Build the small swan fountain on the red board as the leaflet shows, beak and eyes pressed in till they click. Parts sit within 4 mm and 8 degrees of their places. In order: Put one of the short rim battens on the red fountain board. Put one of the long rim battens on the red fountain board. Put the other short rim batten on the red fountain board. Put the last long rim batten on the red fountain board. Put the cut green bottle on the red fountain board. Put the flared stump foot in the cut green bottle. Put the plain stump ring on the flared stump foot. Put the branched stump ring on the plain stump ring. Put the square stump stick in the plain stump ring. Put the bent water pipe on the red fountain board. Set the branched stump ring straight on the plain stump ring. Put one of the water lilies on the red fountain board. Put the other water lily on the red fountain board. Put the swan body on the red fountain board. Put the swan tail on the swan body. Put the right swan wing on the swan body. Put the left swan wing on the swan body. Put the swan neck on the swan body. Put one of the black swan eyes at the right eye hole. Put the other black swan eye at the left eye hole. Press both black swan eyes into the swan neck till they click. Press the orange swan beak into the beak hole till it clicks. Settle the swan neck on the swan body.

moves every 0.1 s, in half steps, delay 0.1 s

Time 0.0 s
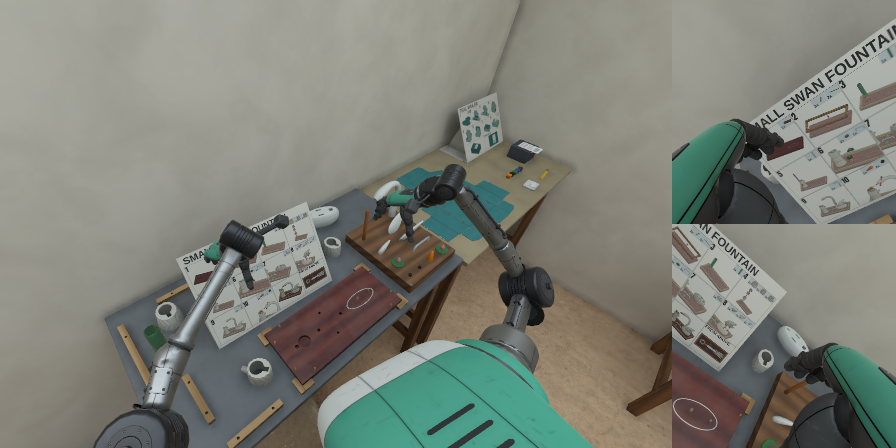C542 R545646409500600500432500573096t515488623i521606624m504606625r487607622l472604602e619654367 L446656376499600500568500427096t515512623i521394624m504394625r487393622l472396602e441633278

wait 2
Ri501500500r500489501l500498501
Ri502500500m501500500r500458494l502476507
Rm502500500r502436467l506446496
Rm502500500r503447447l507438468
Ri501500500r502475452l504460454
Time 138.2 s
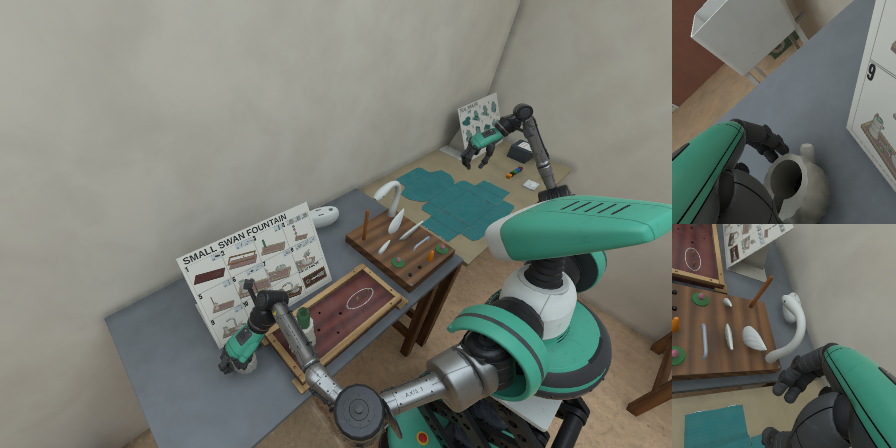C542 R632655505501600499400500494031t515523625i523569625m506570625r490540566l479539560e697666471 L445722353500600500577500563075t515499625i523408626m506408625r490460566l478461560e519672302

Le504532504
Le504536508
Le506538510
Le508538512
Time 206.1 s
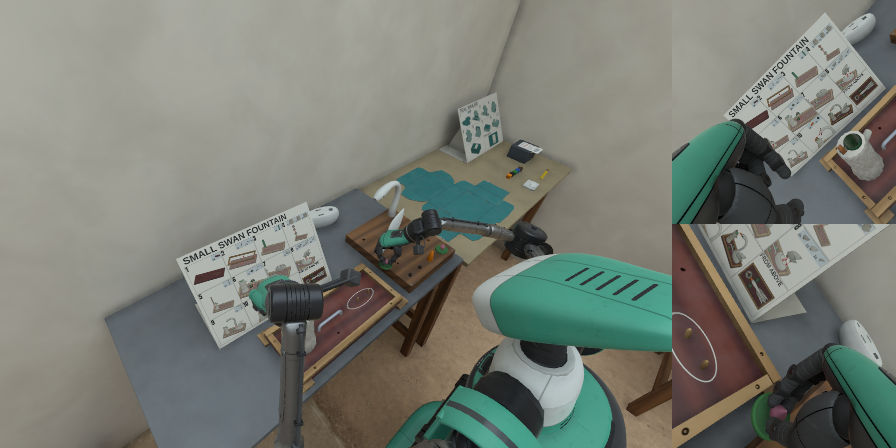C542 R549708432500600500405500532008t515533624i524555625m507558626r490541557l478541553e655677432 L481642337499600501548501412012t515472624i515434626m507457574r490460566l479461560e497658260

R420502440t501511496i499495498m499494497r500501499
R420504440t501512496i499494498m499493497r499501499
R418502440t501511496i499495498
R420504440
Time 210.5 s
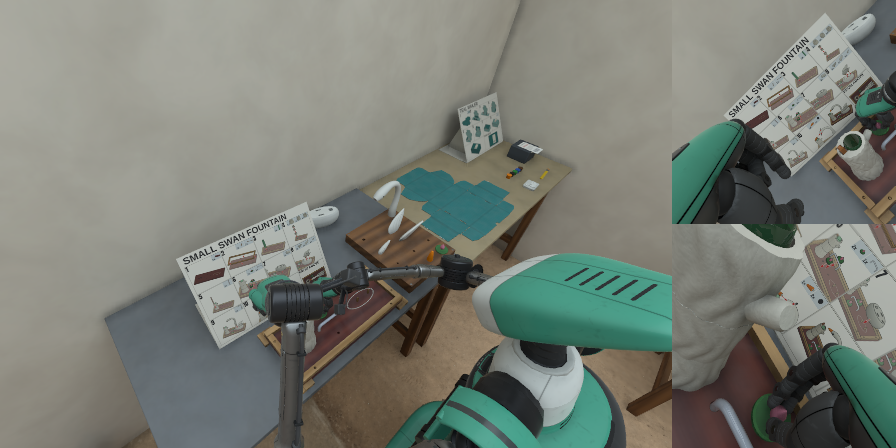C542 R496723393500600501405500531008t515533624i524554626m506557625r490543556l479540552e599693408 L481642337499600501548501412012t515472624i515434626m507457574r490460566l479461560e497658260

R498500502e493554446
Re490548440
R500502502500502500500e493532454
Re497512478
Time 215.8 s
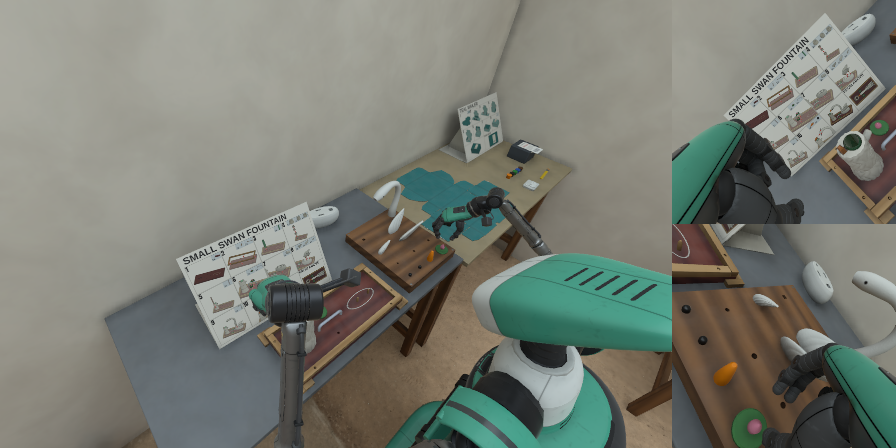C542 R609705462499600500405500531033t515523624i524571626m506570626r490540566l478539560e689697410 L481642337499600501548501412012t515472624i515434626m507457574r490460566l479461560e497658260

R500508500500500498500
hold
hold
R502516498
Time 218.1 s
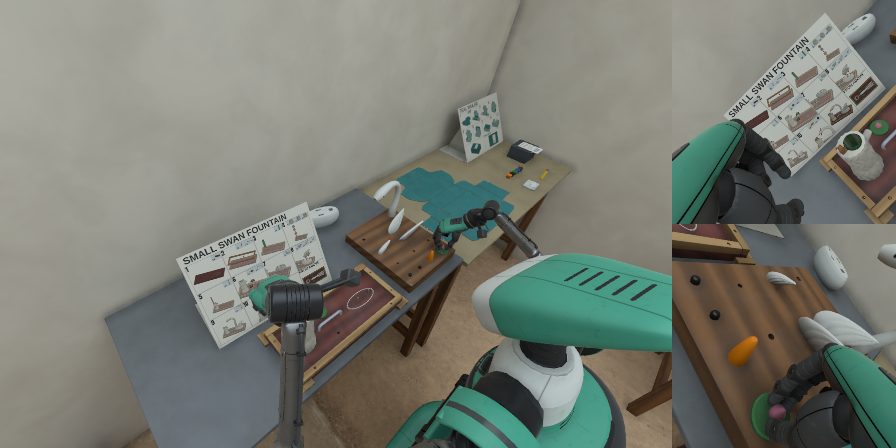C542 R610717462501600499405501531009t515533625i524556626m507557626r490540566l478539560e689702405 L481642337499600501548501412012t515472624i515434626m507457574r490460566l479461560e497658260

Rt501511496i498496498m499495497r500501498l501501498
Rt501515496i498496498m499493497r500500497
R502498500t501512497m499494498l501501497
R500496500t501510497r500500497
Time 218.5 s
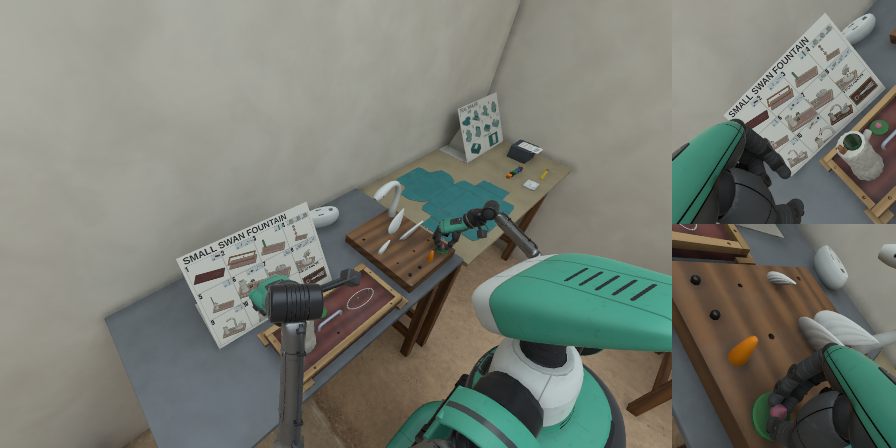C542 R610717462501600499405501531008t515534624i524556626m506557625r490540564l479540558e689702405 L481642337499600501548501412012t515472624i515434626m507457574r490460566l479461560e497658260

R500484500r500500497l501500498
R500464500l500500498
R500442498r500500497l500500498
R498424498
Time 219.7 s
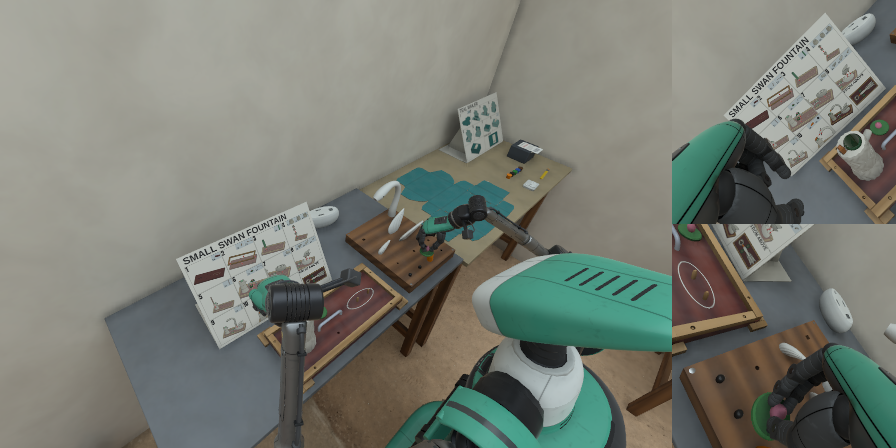C542 R584700441501600500405501531007t515534624i524556625m506557626r490542556l478542551e682689419 L481642337499600501548501412012t515472624i515434626m507457574r490460566l479461560e497658260

R418502428500496502500t501512497i498495499
R418504428500492502500t501509497m500494497r500501500
R418504428500490502500
R418506428500490502500i499495498
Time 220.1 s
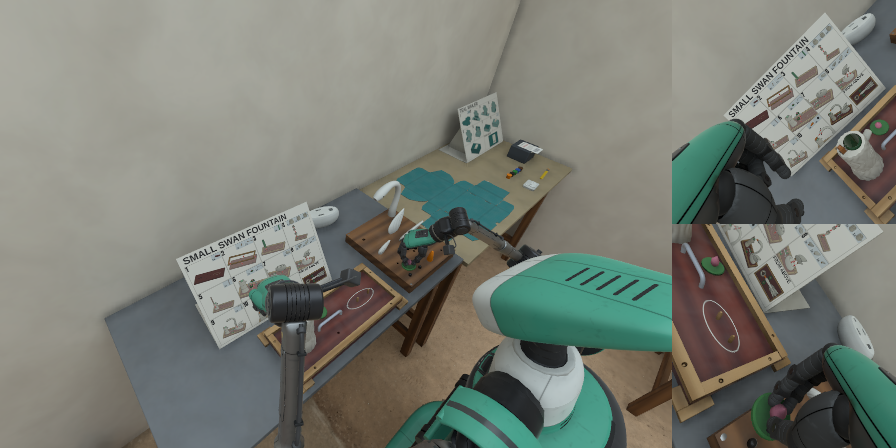C542 R566700425501600500404501527008t515534625i524556626m506557626r490543556l478542551e664695424 L481642337499600501548501412012t515472624i515434626m507457574r490460566l479461560e497658260

R420508430500488502500t501510497
R420510430500484500500t501512497i499495498
R420512428500482502500t501513496m500494497
R420514428500480502500t501514496i499494498m500493497
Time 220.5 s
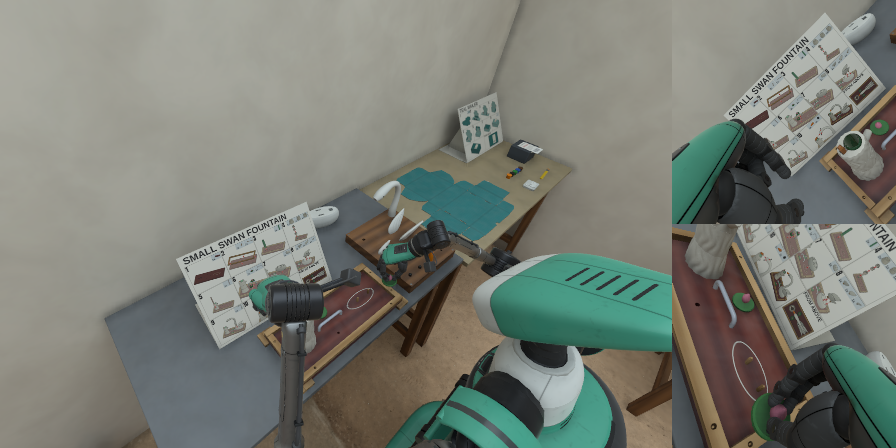C542 R548703409501600500401501517008t515534624i524555626m506557626r490543556l478542551e643699424 L481642337499600501548501412012t515472624i515434626m507457574r490460566l479461560e497657260

R420514430498478502500
R420516430498476502500
R420518430500476502500
R420518430500476502500
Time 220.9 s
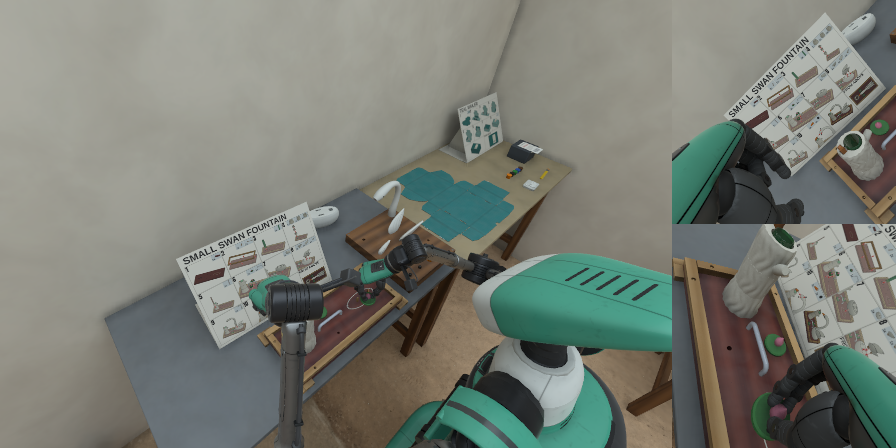C542 R531706394501600500400501500007t515534624i524555626m507557626r490543556l478542551e625700420 L481642337499600501548501412012t515472624i515434626m507457574r490460566l479461560e497657260

R422518432500476502500
R424520434500476502500
R441530448498480502500
R467548471498490502500
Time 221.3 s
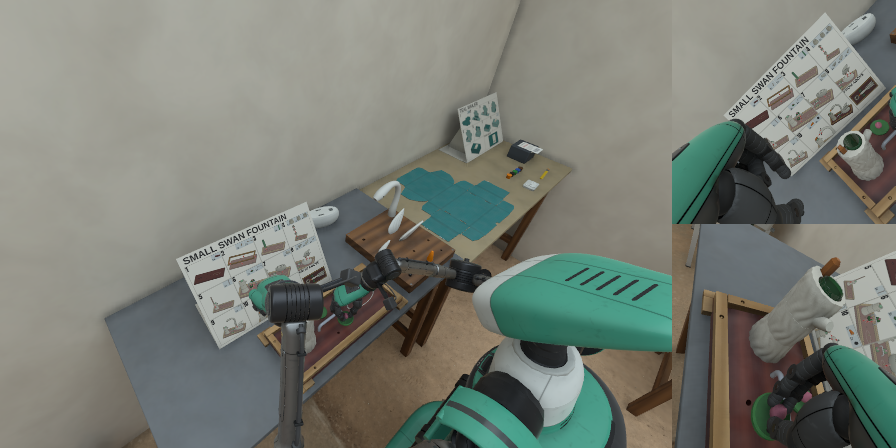C542 R514711379501600500402502482007t515534624i524555626m507557626r490543556l478542551e609699412 L481642337499600501548501412012t515472624i515434626m507457574r490460566l479461560e497657260

R490546492
R500524502t502512497m499493497
Rt501510497i498495498m499494497
R500500500500498500500
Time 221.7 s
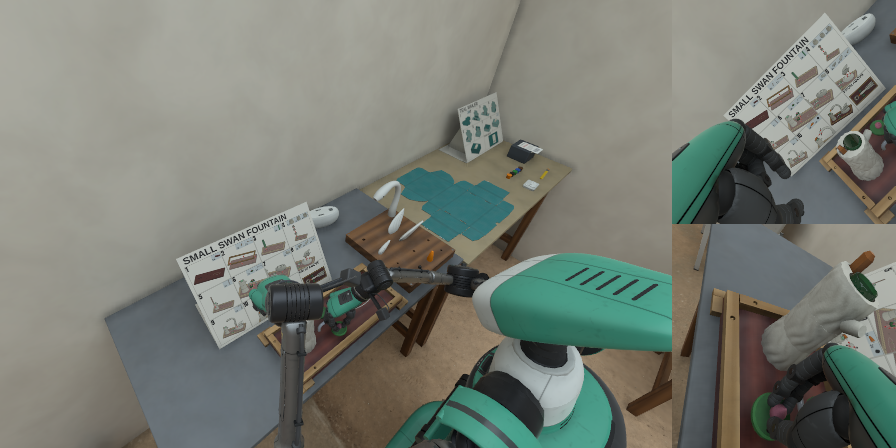C542 R511718377501600500402501480007t515534625i524555626m506557626r490543556l478542551e607702409 L481642337499600501548501412012t515472624i515434626m507457574r490460566l479461560e497658260

hold
R500498500500500500500i499495498
Rl501499501
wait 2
Rl501499501
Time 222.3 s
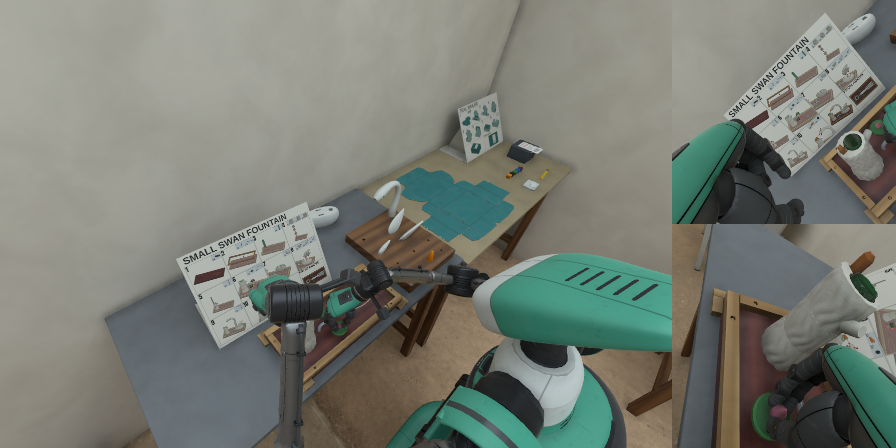C542 R511718377501600500402501479008t515534625i524556625m506557626r490543556l479540552e607702409 L481642337499600501548501412012t515472624i515434626m507457574r490460566l479461560e497658260

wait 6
R500502498502500500500
R500502496504500502500
R500504496504500502500
R500506500
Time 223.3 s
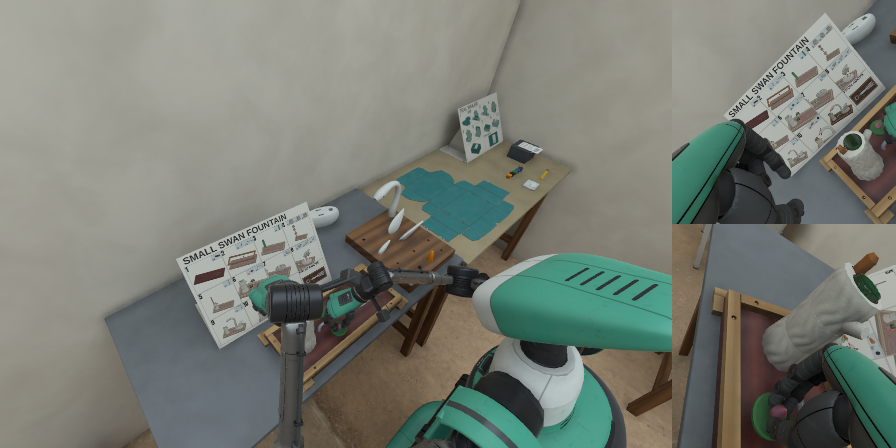C542 R511718376500600502402500479008t515534625i524556625m506557626r490543556l479540552e607702409 L481642337499600501548501412012t515472624i515434626m507457574r490460566l479461560e497658260

R500508500
R502508500
R502510500
R500512500
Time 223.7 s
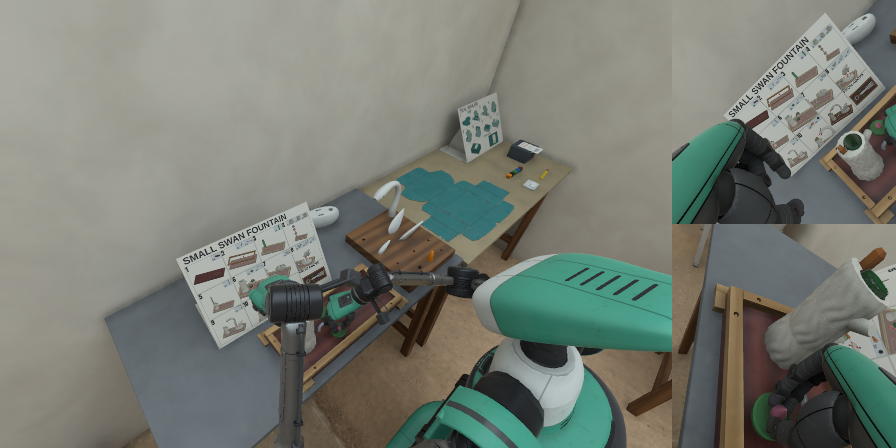C542 R511720376500600502402501479008t515534625i524556625m506557626r490543556l479540552e608703409 L481642337499600501548501412012t515472624i515434626m507457574r490460566l479461560e497658260

R500514500
R500512500
R500508500
hold
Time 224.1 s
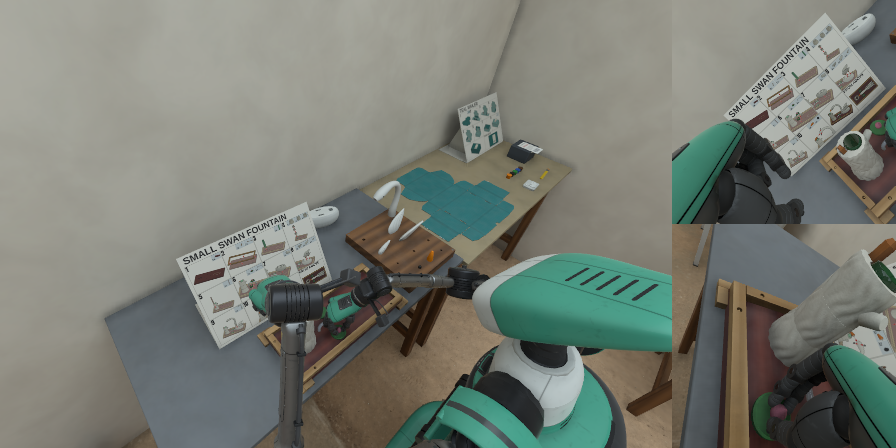C542 R511723376500600502402500479007t515534625i524555625m506557625r490543556l479540552e609704409 L481642337499600501548501412012t515472624i515434626m507457574r490460566l479461560e497658260

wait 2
Lt500501500i500498500
Lt500509502i500488502m499499511
Lt500523502i504474501m498487533
Lt500534500i507466499m497457548
Lt500531497i507473497m498443539
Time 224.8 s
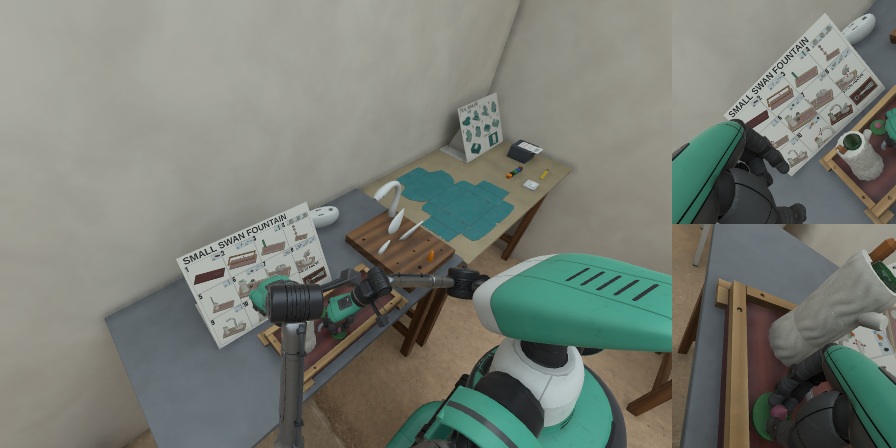C542 R511723376500600502402500479007t515534624i524555625m506557625r490543556l479540552e609704408 L481642337499600501548501412026t515481626i515422628m506456587r490460566l479461560e497658260

Li506484497m502450519
Lm503472502
Lm502489499
hold
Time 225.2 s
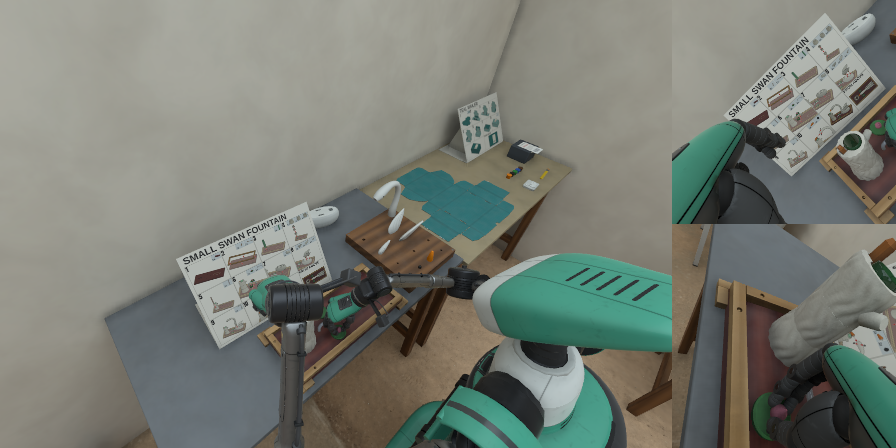C542 R511723376500600502402500479007t515534624i524555625m506557625r490543556l479540552e609704408 L481642337499600501548501412096t515511623i523395625m506398626r490460566l479461560e497658260

hold
hold
Rt500505499i499498499m500497499l500499501 L507512528t500491501i500505501m500505500
Rt501500500i500499500m500499500l500500501 L514524560
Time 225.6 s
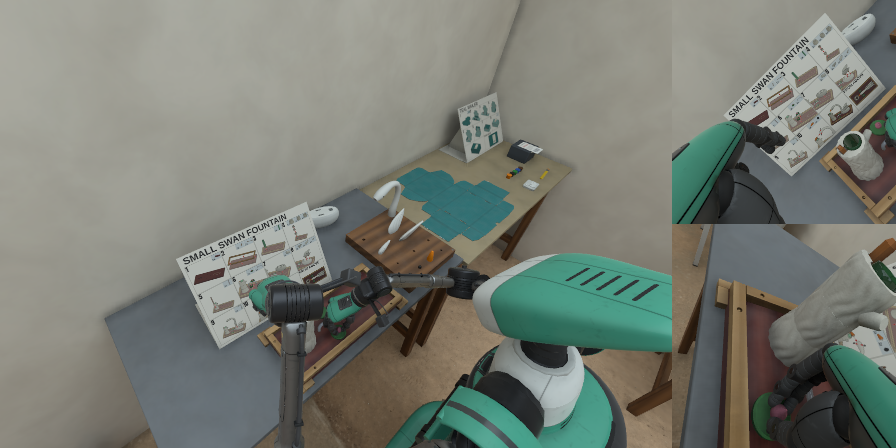C542 R511723376500600502402500479007t515534624i524555625m506557625r490543556l479540552e609704408 L481642337499600501548501412096t515512623i524395624m506394625r490460566l479461560e497658260

Rt500499500i500501500m500501500l500501500 L518532584500502500500t500493501i500505501m500505500
Rt500498500i500502500m500502500l500501500 L521536595i500504500m500505500
R502502500t500498500i500503500m500503500 L523538599500502500500t500497501i500501500m500502500
R502496500t500497500i500503500m500503500 L523538597t500492501i500503500m500503500r500500498l500500499
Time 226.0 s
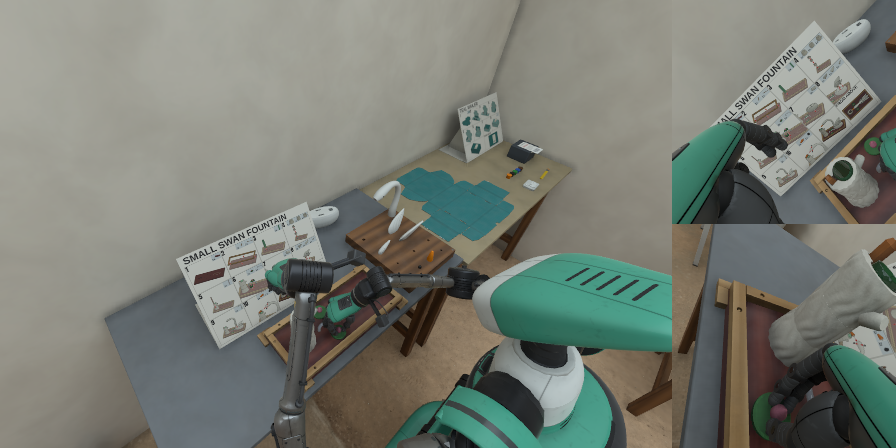C542 R511723376500600502402500479011t515532625i524557625m506558626r490543556l478541553e609704408 L486649356500600500547500412087t515503624i524402626m506401625r490460566l479461560e494659271

R500476500t500491500i500510500m500510500r500498503l500500502 L520534585t500499500i500499500m500501500r500501500l499500500
R500450500t500491500i500510500r500499503 L518528568t500496500i500503500m500503500r500500499l500500499
R504434500t500495500r500498507l501498503 L509516538t500505499i500501500m500501500r500500501l500500501
R512432502500498500500t500499500l501498503
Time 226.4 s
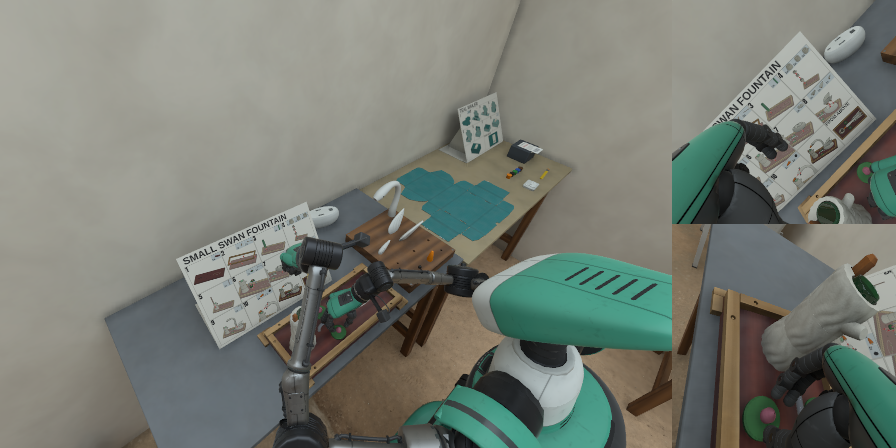C542 R511716377500600502402501479028t515524625i524567625m506568626r490542559l478540554e607702409 L490656373500600500546500411081t515499625i524403626m506403625r490460565l478461559e493661284

R538442517498490504500t500501500r500500504l501499503
R565452534494484508500r500500502
R583464546492480510500r500500502l501500502
R591472548490478510500
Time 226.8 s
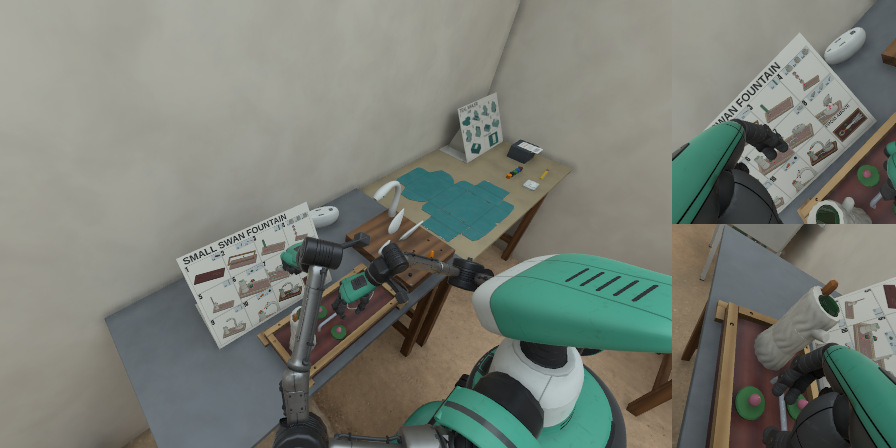C542 R521704381495600499404495471029t515524625i524569625m506569626r490541564l479539558e611699414 L489657373500600501547501412084t515503624i524404626m506403625r490460566l479461560e493661285

R593474548490478510500l500500502
R593474548492478508500r500499501
R593476550492476508500
R593476550490476508500
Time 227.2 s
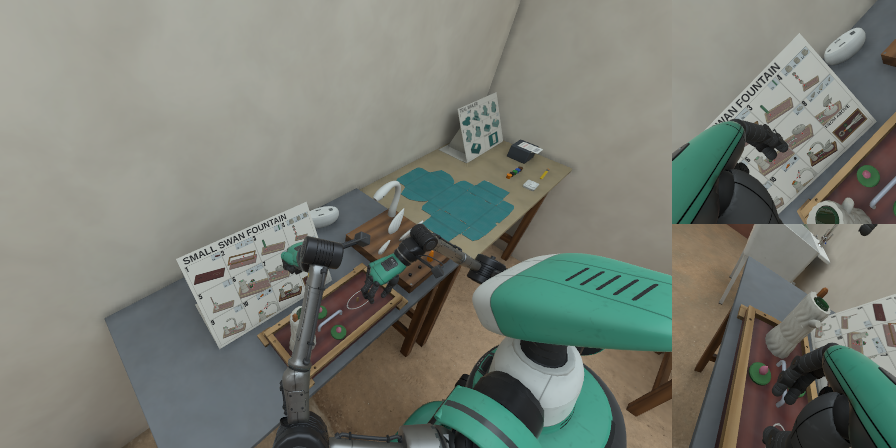C542 R541698391488599492411485457029t515524625i524569625m506569626r490540566l478539560e631703420 L489656373500600501547501411084t515503624i524404626m506403625r490460566l479461560e493661285

R593476550490478510500
R591476550492478510500
R591476550492476508500
R591476550490476508500
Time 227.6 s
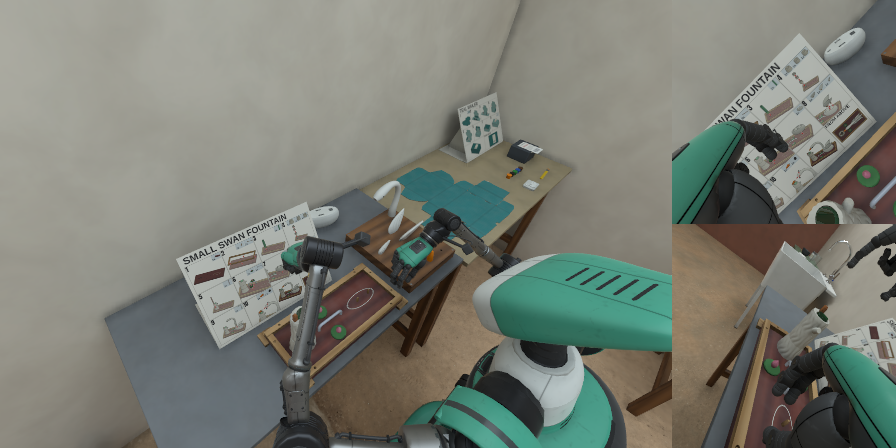C542 R560693402481597484421475444029t515524625i524569625m506569626r490540566l478539560e650703421 L490656373500600501547501411084t515503624i524404626m506403625r490460566l479461560e493661285

R591476552490478508500
R591476552490478508500
R591474550490476508500
R589476550492476508500
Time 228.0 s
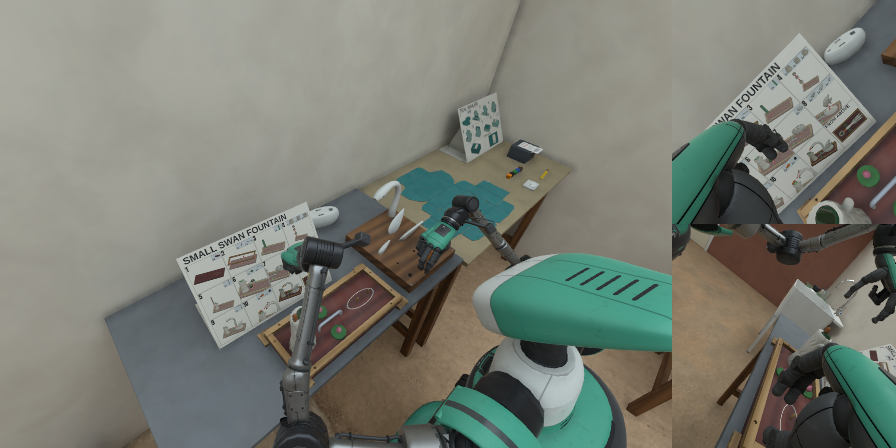C542 R580687412477594473434465434029t515524625i524569625m506569626r490540566l478539560e664702420 L490656373500600501547501411084t515503624i524404626m506403625r490460566l479461560e493661285

R579480544492480508500e542476501
R563484534494484506500e540472503
R537490519e520482503
R512496506498496500500e504492502
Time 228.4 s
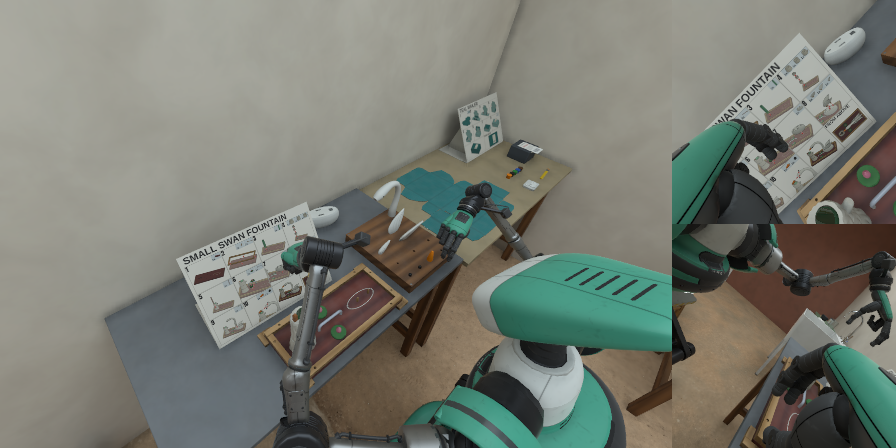C542 R596683420475591466445458428029t515524625i524569625m506569626r490540566l478539560e672699419 L490656373500600501547501412084t515503624i524404626m506403625r490460566l479461560e493661285

hold
hold
L502500500
hold
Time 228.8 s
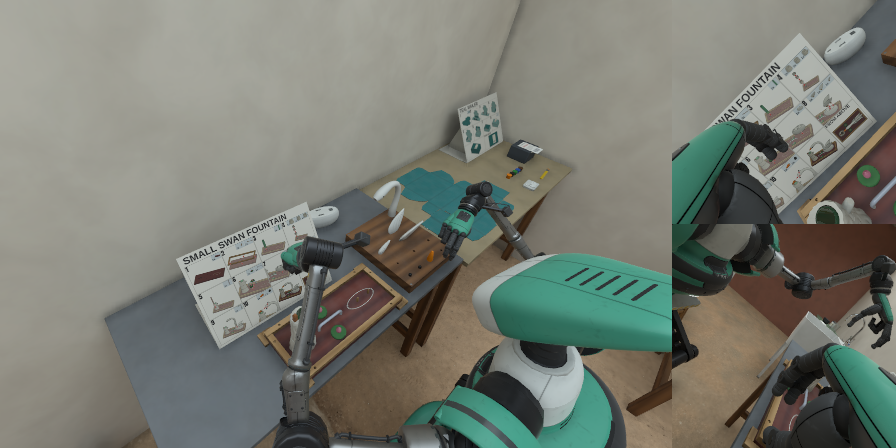C542 R596683421475591465446457427029t515524625i524569625m506569626r490540566l478539560e673698419 L490657373500600501547501412084t515503624i524404626m506403625r490460566l479461560e493661285

B501499500
B506497500
R500500502 B512493500
B518489500
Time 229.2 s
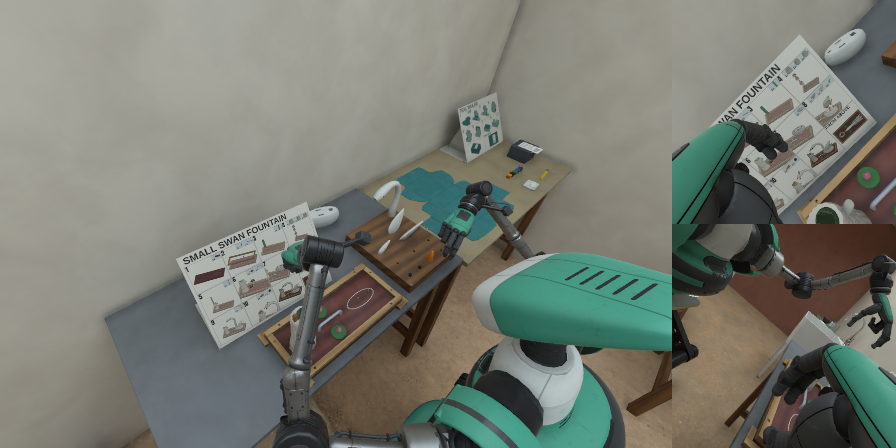C542 R596682422475591466446458427029t515524625i524569625m506569626r490540566l478539560e672698420 L490656374499600501547501411084t515503624i524404626m506403625r490460566l479461560e492661287

B523486500
B528484500
B532482501
B535480501
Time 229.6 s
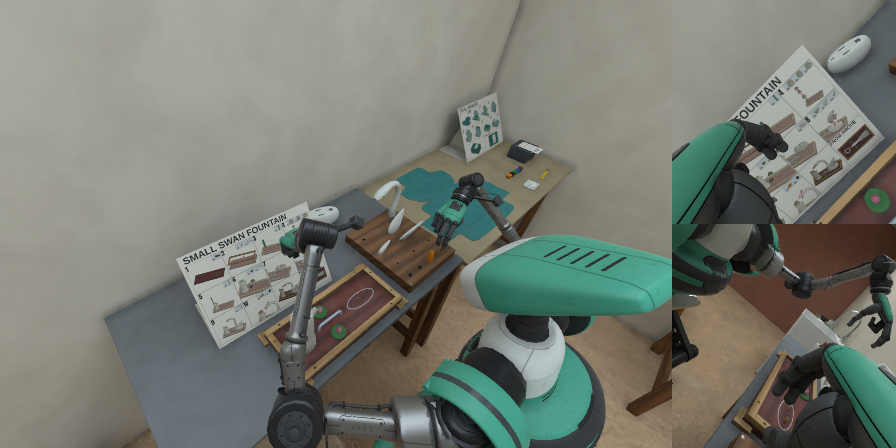C542 R593682435475591466446458427029t515524625i524569625m506569626r490540566l478539560e670698431 L487656387500600501547501412084t515503624i524404626m506403625r490460566l479461560e490661298

B536478500
L500500502 B538477500
B538477500
B537478500
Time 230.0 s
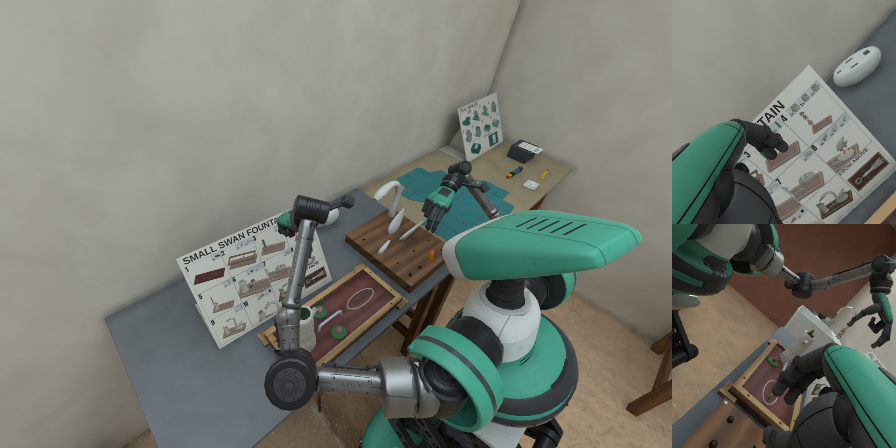C542 R588683453475591465446457427029t515524625i524569625m506569626r490540566l478539560e665698449 L482656405500600501547501412084t515503624i524404626m506403625r490460566l479461560e486661315

B535480501
B531482501
B527484500
B523486500
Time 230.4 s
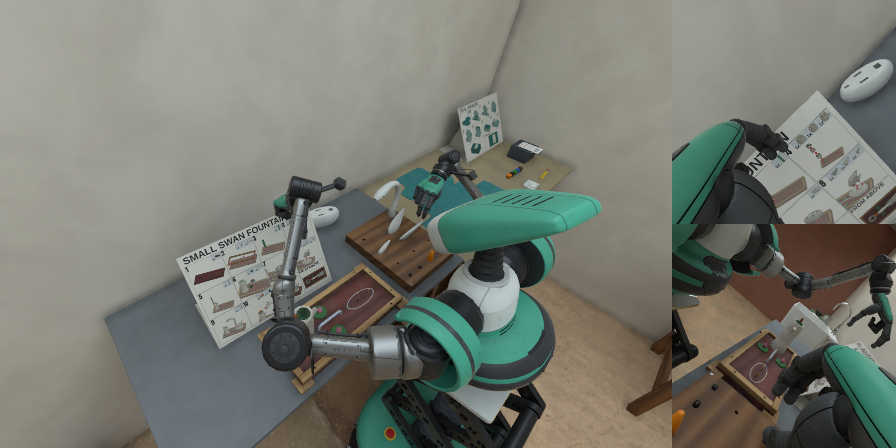C542 R584683470475590465446457427029t515524625i524569625m506569626r490540566l478539560e661698466 L478657422500600500547500412084t515503624i524404626m506403625r490460566l479461560e482661332

B517490500
B511494500
hold
hold
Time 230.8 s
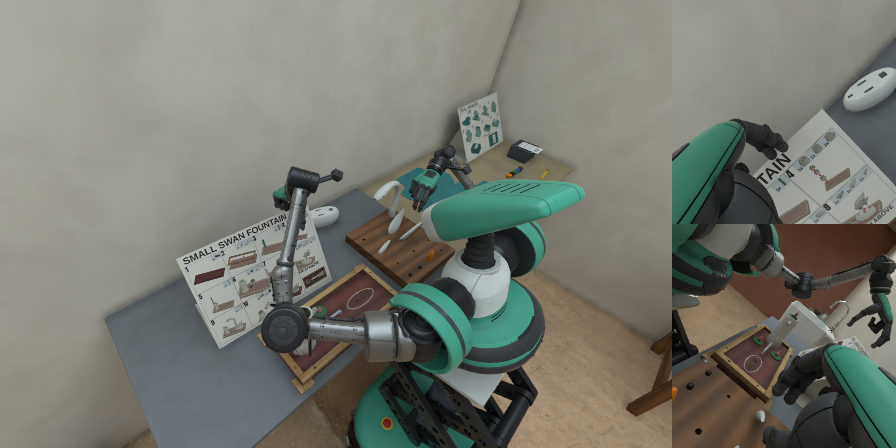C542 R582683477475590465446457427029t515524625i524569625m506569626r490540566l478539560e659698475 L476657430500600500547500412084t515503624i524404626m506403625r490460566l479461560e480661341

hold
hold
hold
hold
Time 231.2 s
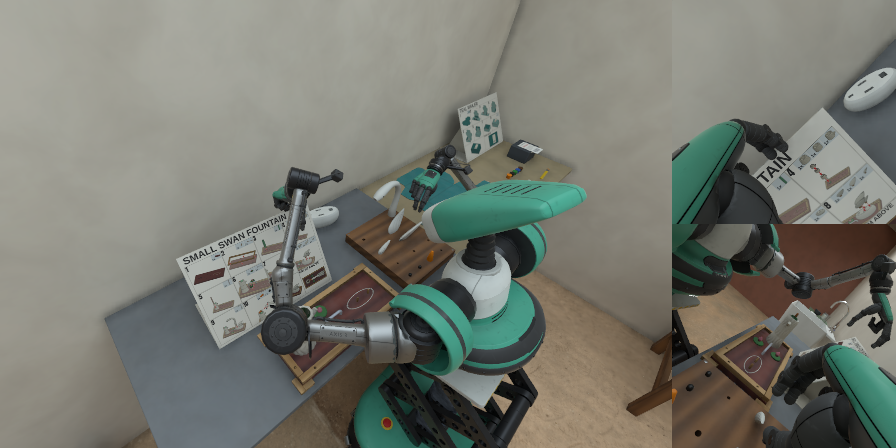C542 R583683477475591465446457427029t515524625i524569625m506569626r490540566l478539560e659698475 L476656429500600501547501412084t515503624i524404626m506403625r490460566l479461560e480661341

hold
hold
L513500528
L526502561
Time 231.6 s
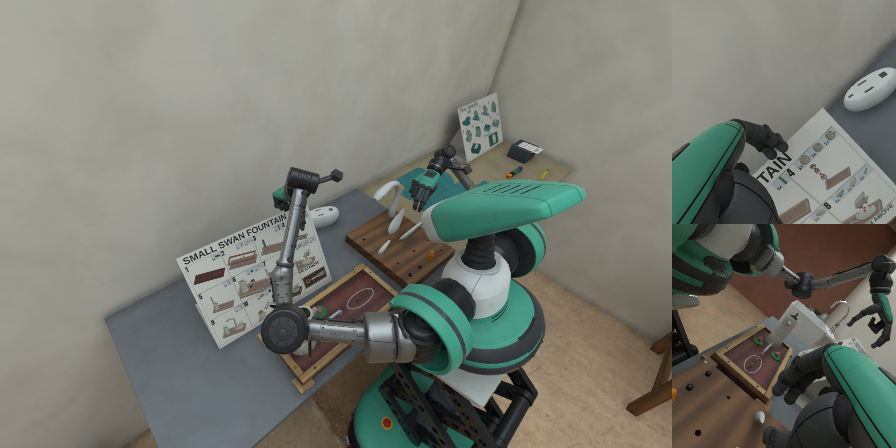C542 R582682477475591465446458427029t515524625i524569625m506569626r490540566l478539560e659698475 L476656429500600501547501412084t515503624i524404626m506403625r490460566l479461560e480661341

L536506587500502500500
L539512599
L537520601500502500500
L533530599
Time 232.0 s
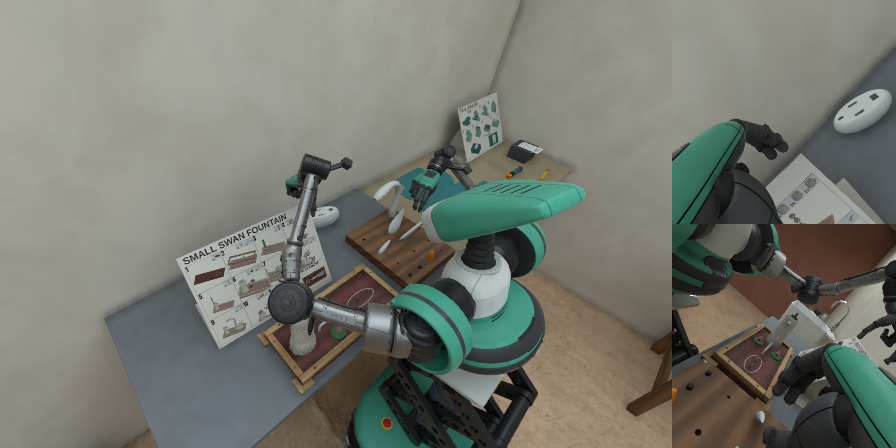C542 R583683477475591465446458427029t515524625i524569625m506569626r490540566l478539560e659698475 L484658449500600500546500411085t515503624i524404626m506403625r490460566l479461560e481660356

L529542597502502502500
L525550595502502502500e526506561
L518560592e528510557
L514566588502502500500e529516553
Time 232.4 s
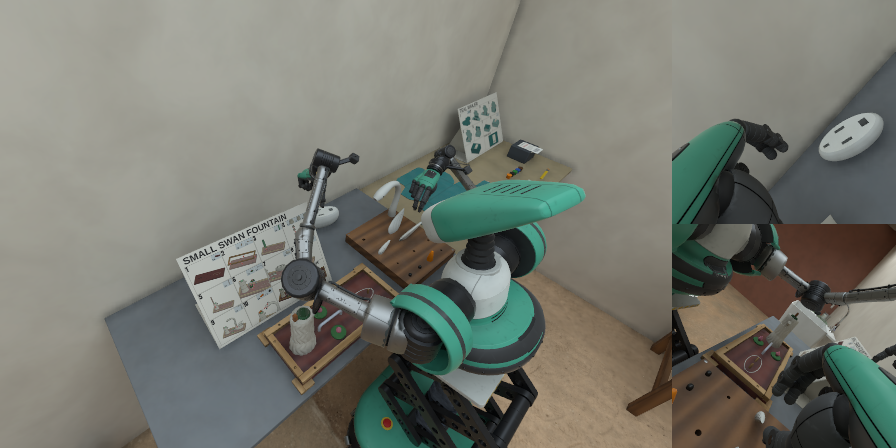C542 R582683477475591465446458427029t515524625i524569625m506569626r490540566l478539560e659698475 L490668470500600500545500410085t515503624i524404626m506403625r490460566l479461560e487660372

L510574582
L506580578
L504582576
L504582576502502502500
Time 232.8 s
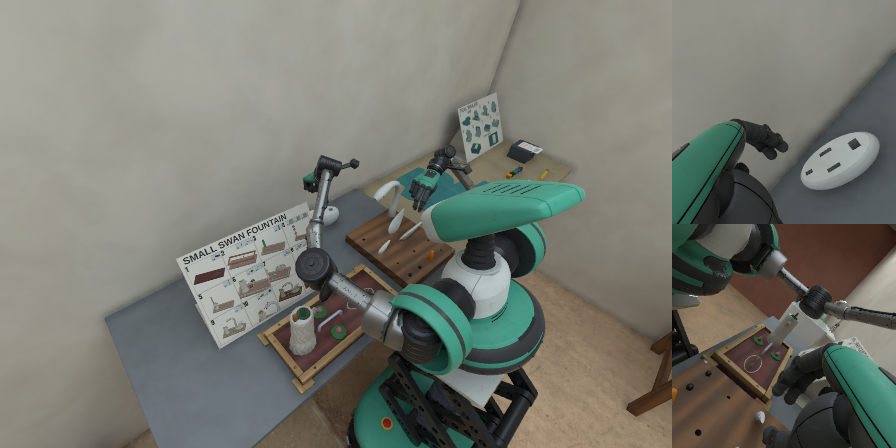C542 R582683477475591465446458427029t515524625i524569625m506569626r490540566l478539560e659698475 L492684488500600499544499410085t515503624i524404626m506403625r490460566l479461560e494664384

L504582574
L504582566
L501576542
L498564518
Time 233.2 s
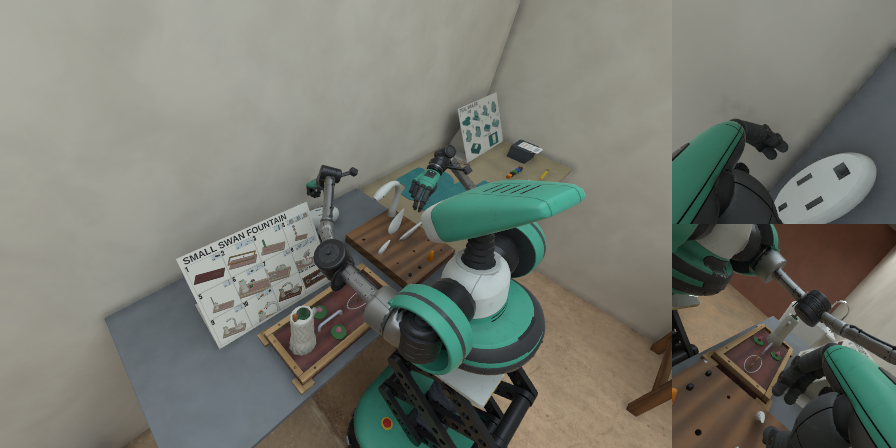C542 R583683477475591465446458427029t515524625i524569625m506569626r490540566l478539560e659698475 L493702503500600499543499410085t515503624i524404626m506403625r490460566l479461560e506668396

L498540504
hold
hold
hold
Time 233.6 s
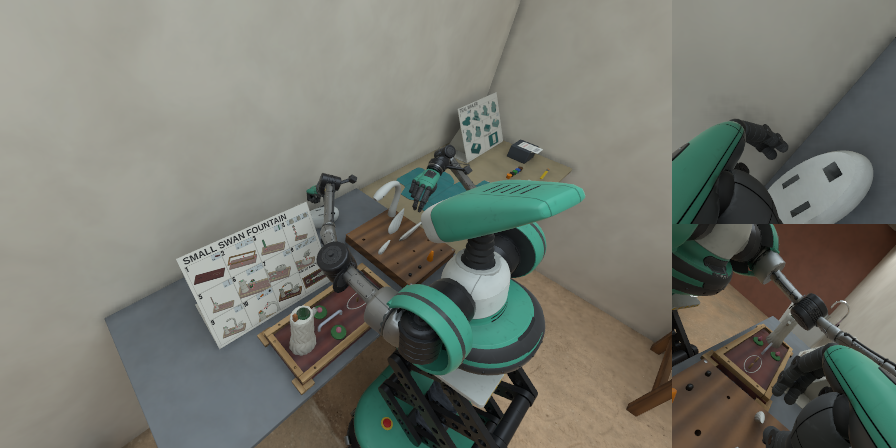C542 R582683477475591465446458427029t515524625i524569625m506569626r490540566l478539560e659698475 L493709504500600500543500410085t515503624i524404626m506403625r490460566l479461560e508672397

L500516500
L500532500
L500538500
L502536500
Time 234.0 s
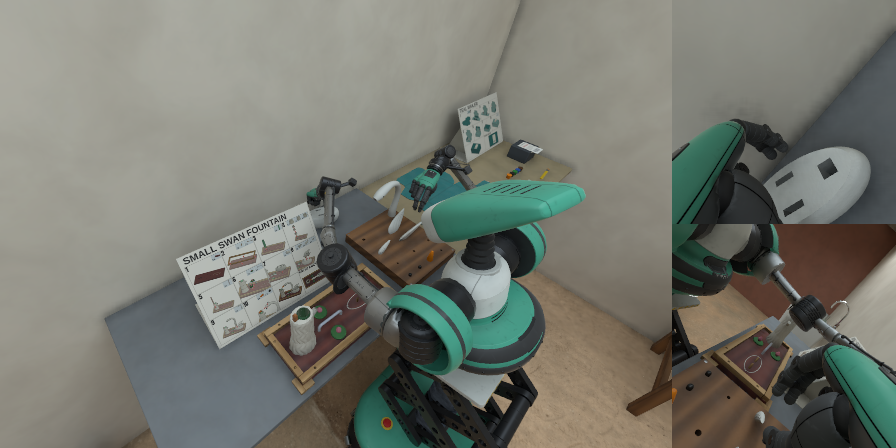C542 R582683477475591465446457427029t515524625i524569625m506569626r490540566l478539560e659698475 L493713504500600500543500410085t515503624i524404626m506403625r490460566l479461560e508674397

L502536500e500510496
L500534500
L498520500
hold
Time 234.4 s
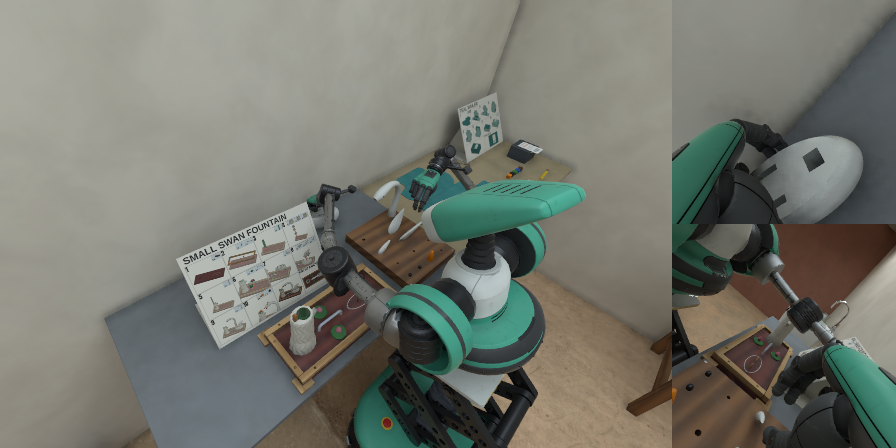C542 R583683477475591465446457427029t515524625i524569625m506569626r490540566l478539560e659698475 L493721504500600500543500410085t515503624i524404626m506403625r490460566l479461560e508676397

hold
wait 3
L500498498
hold
hold
